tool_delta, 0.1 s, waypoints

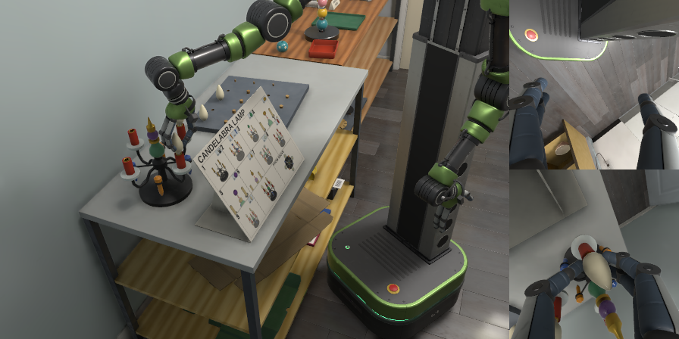R -289 798 1144, -22 96 -19, -71 -29 -64, 25, tips 0 -22 145, 12 20 146, -12 21 146. L 589 1145 1144, 33 92 21, 78 -39 49, 126, tips 0 75 145, 12 -74 147, -12 -74 147. Base. Camera 1810, -5 62 78, 100 7 0

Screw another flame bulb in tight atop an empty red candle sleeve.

R500500500500500500495t500501499i500500500m500500500 L501500500501500500500 B500500500
